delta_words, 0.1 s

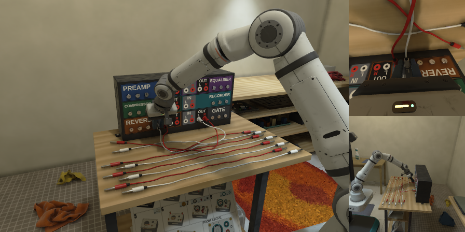R -70 361 855, -20 84 51, -94 -1 -35, 22. Base. Camera 422, 0 35 94, 100 1 0

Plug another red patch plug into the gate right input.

R right 8 up 12 near 9 tipaway 0 B500500500
